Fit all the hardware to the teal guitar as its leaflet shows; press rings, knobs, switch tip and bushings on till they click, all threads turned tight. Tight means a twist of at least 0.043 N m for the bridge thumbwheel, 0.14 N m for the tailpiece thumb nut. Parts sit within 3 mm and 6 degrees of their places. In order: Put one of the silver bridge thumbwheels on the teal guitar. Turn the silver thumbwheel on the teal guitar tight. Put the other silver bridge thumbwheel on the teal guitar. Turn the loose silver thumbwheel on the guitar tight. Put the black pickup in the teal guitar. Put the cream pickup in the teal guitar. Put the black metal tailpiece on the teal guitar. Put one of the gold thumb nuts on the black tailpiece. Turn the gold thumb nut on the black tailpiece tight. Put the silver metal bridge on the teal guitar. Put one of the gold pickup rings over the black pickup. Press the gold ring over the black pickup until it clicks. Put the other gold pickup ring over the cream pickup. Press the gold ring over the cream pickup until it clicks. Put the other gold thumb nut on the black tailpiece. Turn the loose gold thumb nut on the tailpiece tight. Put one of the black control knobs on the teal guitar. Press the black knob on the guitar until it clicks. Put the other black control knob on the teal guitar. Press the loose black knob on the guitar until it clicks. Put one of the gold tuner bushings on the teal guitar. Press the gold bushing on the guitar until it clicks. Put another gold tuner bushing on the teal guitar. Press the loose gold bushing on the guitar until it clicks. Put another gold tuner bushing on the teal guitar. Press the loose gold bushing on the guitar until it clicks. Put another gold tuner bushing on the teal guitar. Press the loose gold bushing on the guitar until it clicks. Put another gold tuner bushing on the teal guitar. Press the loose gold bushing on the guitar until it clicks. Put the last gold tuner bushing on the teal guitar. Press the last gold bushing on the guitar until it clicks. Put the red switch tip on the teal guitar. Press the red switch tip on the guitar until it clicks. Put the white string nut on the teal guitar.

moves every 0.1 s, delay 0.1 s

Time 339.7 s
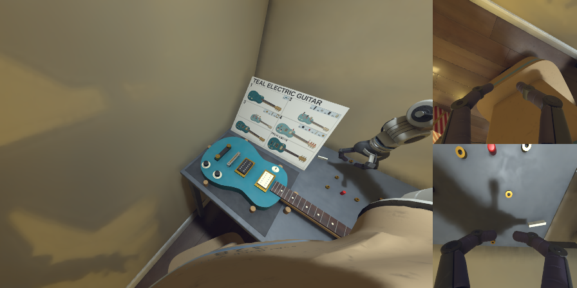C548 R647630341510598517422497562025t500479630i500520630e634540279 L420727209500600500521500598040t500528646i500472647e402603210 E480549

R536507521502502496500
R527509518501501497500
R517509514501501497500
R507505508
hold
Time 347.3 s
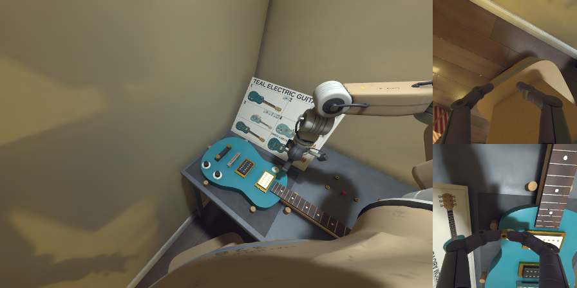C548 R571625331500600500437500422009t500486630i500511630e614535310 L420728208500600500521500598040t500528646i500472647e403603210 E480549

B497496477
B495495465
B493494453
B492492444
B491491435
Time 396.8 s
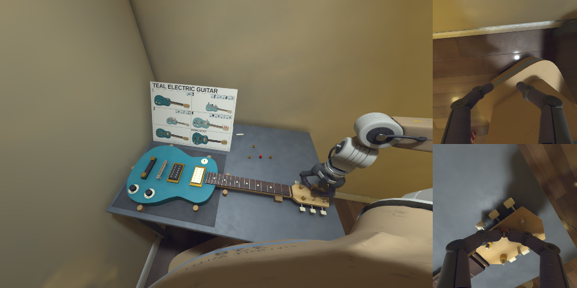C548 R592634310500600501565501424008t500487629i500511629e632540285 L420728209500600500521500598040t500528646i500472647e403603210 E480549

R500499499
Rt500503499
Rt500502499
Rt500501500i500499500
Rt500499500i500501500
Rt500496500i500503500
Rt500494500i500506500
hold
Ri500505500
Ri500503501
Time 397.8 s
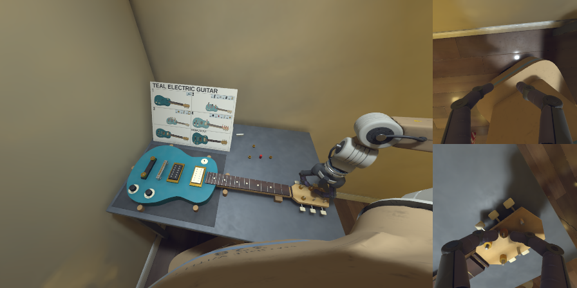C548 R592634310500600501565501424020t500481629i500517629e632540285 L420728209500600500521500598040t500528646i500472647e403603210 E480549

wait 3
R500495499
R500492499
R499488499
R498484500500501500500t500499500i500502500
R494481507500506500500
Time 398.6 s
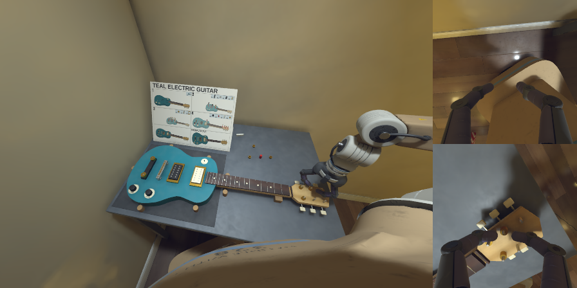C548 R592630311500600501565501424022t500480629i500518630e632540284 L420728209500600500521500598040t500528646i500472647e403603210 E480549

R489481516500513500500
R480487529500523500500
R472494540500532500500
R468499546500536500500
R468502546500537500500
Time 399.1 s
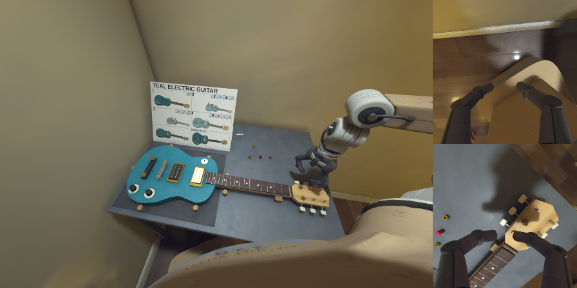C548 R582624325500600501530501405024t500480629i500520630e621536302 L420728209500600500521500598040t500528646i500472647e403603210 E480549

R469503544500537500500
R469503546501537500500
R469503545501537500500
R469502545501537501500e457501528
R469503545501536500500e452502524
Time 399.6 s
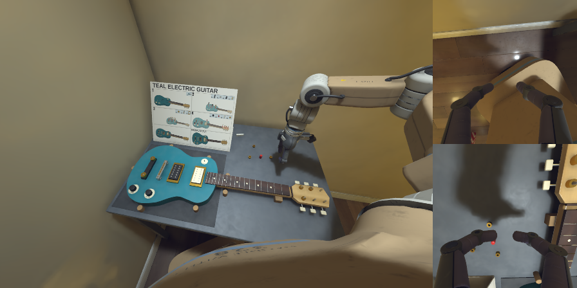C548 R565627349500600499463499407024t500480629i500520630e600536320 L420728208500600500521500598040t500528646i500472647e403603210 E480549

R469504546501536500500 Le500500500
R473506540501533500500
R477508534502528500500
R484514525502520500500
R491516515501512500500
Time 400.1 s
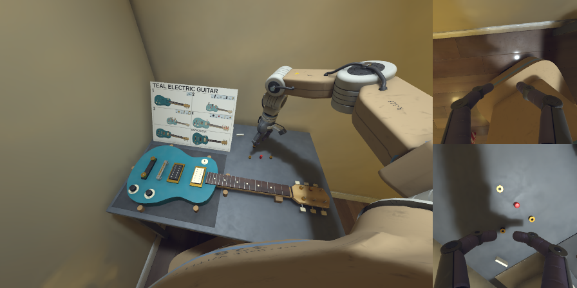C548 R550631371500600500418499443024t500480629i500520630e573541328 L420728208500600500521500598040t500528646i500472647e404603209 E480549

R497510506501506500500
hold
R501499499
hold
R501500499
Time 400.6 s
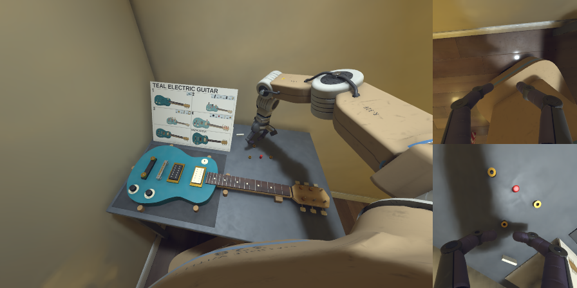C548 R549635374499600500413500450024t500480629i500520630e570544328 L420728208500600500521500598040t500528646i500472647e403603209 E480549

R501509499
R501519499500500499500
R501521499
R501518499
R501512498
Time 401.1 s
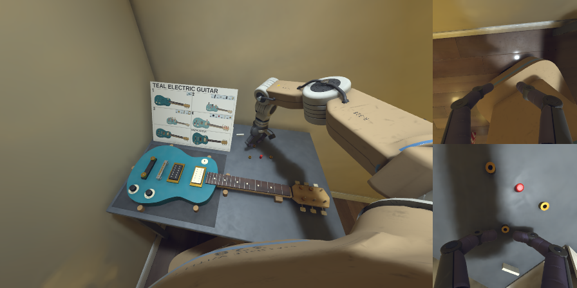C548 R549643374500600500413500450024t500480629i500520630e565550328 L420728208500600500521500598040t500528646i500472647e404603209 E480549

R500507498
R500502499
hold
Rt500499501
Rt500505501i500496501
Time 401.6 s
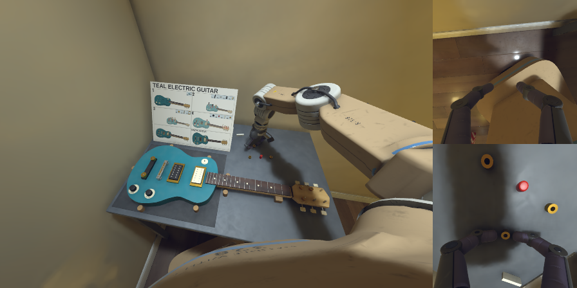C548 R549646374500600500413500450024t500479629i500520630e564552327 L420728208500600500521500598040t500528646i500472647e404603209 E480549

hold
hold
Rt500503500i500495500
Rt500503500i500495500
Ri500495500
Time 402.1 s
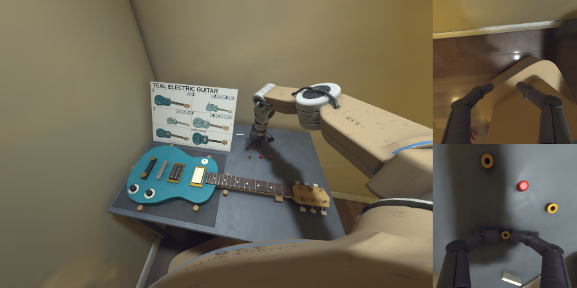C548 R549646374500600500413501450013t500485630i500514630e564552327 L420728208500600500521500598040t500528646i500472647e404603209 E480549

Rt500503500i500495500
Rt500500499i500498499
R501500498t500502498i500495497
Rt500503497i500493496
hold
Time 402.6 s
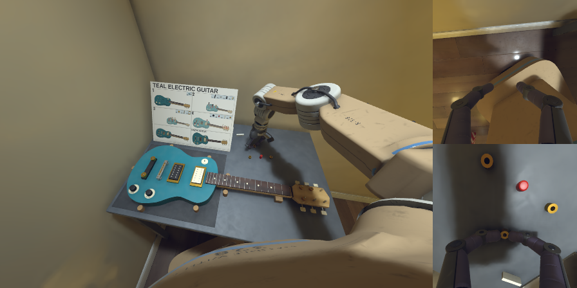C548 R549646374500600500413500450009t500486629i500512630e564552327 L420728208500600500521500598040t500528646i500472647e404603209 E480549

Rt500504499i500494498
Rt500502500i500497499
Rt500501500i500498500
Rt500502499i500497499
Ri500495498
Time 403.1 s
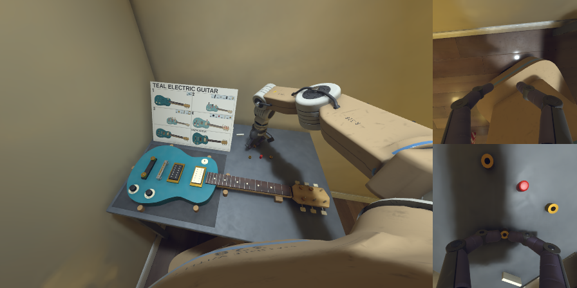C548 R549646374500600500413500450009t500486629i500512630e564552327 L420728208500600500521500598040t500528646i500472647e404603209 E480549

R500497498t500503499
R500494498t500504498i500494497
R501489498t500503499i500495498
R501484497t500502500i500497499
R504478493500499500500t500501500
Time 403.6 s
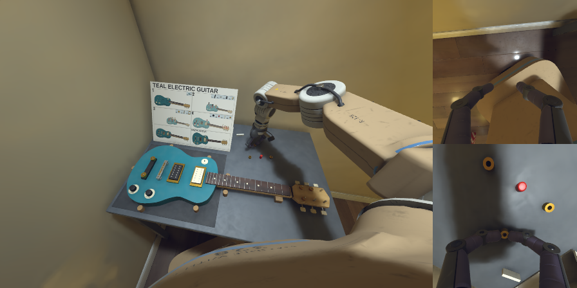C548 R549642374500600500413501450009t500486630i500512630e567549328 L420728208500600500521500598040t500528646i500472647e404603209 E480549

R508474488500498500500
R517474475500496500500t500502499
R525478464499494500500t500502498
R530483458499492500500t500503498i500496498e553482484
R531487456499492500500i500495497e549483480
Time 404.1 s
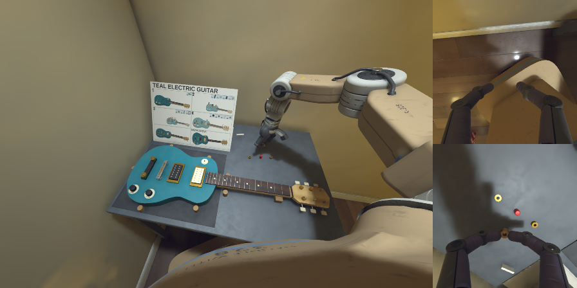C548 R559631361501600501418501442009t500486629i500512630e591539324 L420728208500600500521500598040t500528646i500472647e403603209 E480549

R528488457499493501500t500504498i500494497
R524488463499494500500i500493496
R519489471499495500500
R515491478498496500500t500505498i500492496
R508494487t500504498i500494497
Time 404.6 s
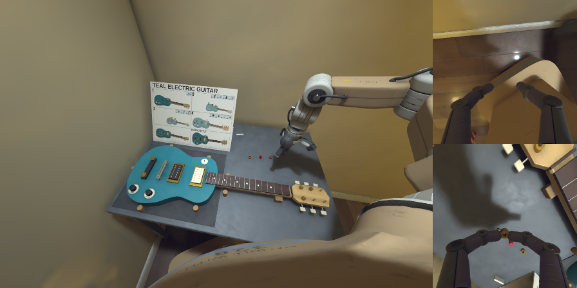C548 R571625343500600501425501434009t500487629i500512630e610536314 L420728208500600500521500598040t500528646i500472647e403603210 E480549

Rt500502499i500496498
Ri500497499
hold
B499501500
B493504500
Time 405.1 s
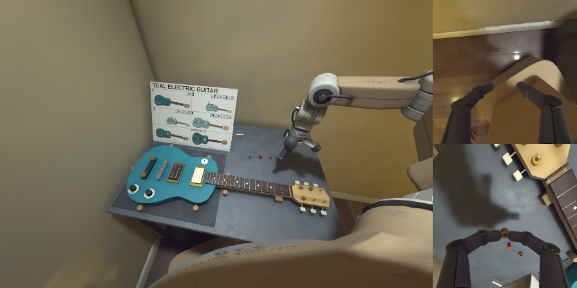C548 R572625342500600500425500434009t500487629i500512630e611536313 L420728208500600500521500598040t500528646i500472647e403603209 E480549

B483510499
B479513498
R499496496 B484509499
hold
hold
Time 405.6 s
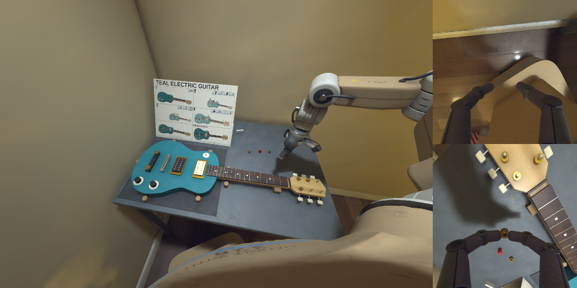C548 R572624343500600500425500434009t500487629i500512630e611536315 L420728209500600501521499598040t500528646i500472647e404604211 E480549

R501501503500500500500
hold
hold
hold
hold
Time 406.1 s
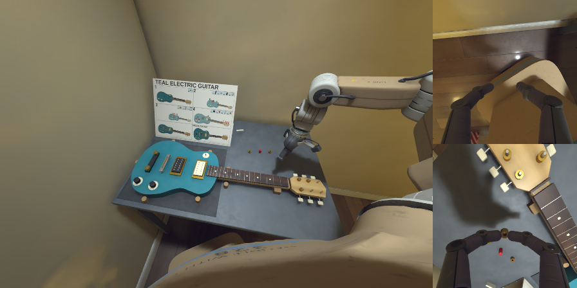C548 R572625342500600500425500434009t500487629i500512630e611536313 L420728208500600500521500598040t500528646i500472647e403603210 E480549

hold
R504499492500501500500
R509499483500503500500e512496491
R513499475500504500500e516496485
R515498470500504500500
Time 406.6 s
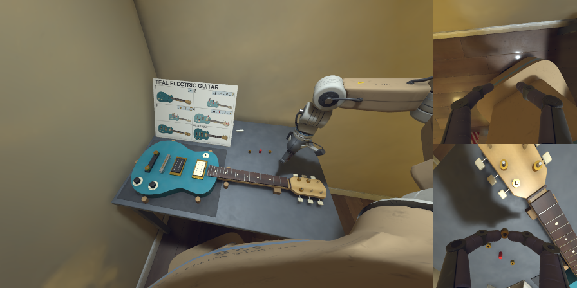C548 R575625336500600500423500437009t500487629i500512630e615535309 L420728208500600500521500598040t500528646i500472647e403603209 E480549

R518496465500505500500
R520493462500506500500
R521493461499507500500t500502500i500495498
R521495461499506500500t500502499i500495497
R519501465499505500500t500503499i500494497
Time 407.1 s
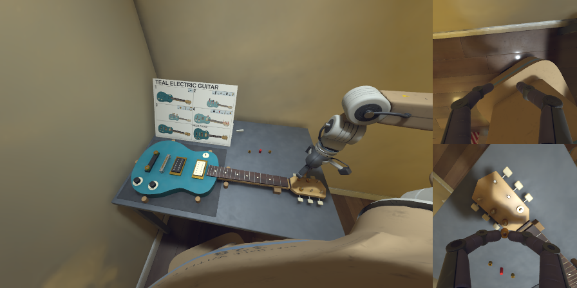C548 R586623317500600501416500445009t500486630i500512630e629538292 L420728208500600500521500598040t500528646i500472647e403603210 E480549

R515507471499505500500i500495497
R510512480t500502499i500496498
R505514489
R502509496500501500500
hold
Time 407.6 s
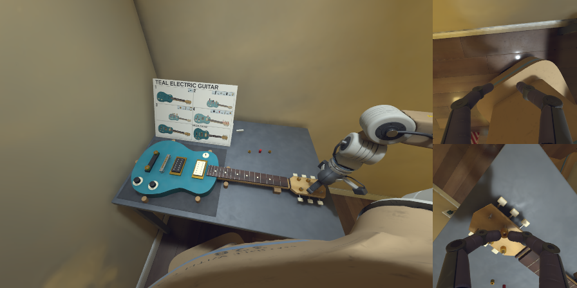C548 R591629308500600500414500450009t500486630i500512630e633540284 L420728209500600500521500598040t500528646i500472647e403603210 E480549

R500499499
hold
R499499499
R498501500500500499500
R497503501
R497503501
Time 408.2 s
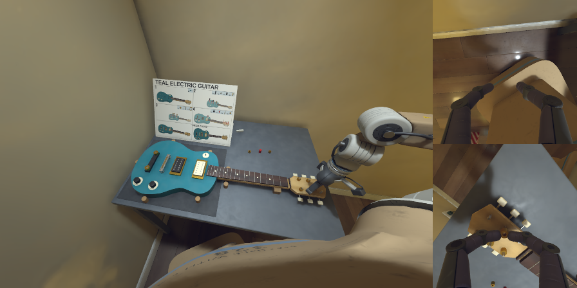C548 R590630309501600500413500450009t500486630i500512630e632540286 L420728209500600500521500598040t500528646i500472647e403603210 E480549

R499502500501500500500
R500502499
R500503499
R499506499
R499508499
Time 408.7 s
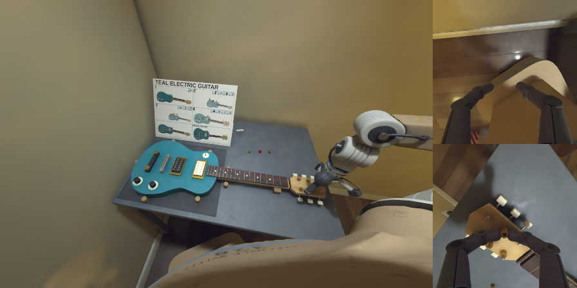C548 R590633309501600500413501450009t500486630i500512630e631540286 L420728209500600500521500598040t500528646i500472647e403603210 E480549

R500507499
R500504499
hold
hold
Rt500503499i500496498
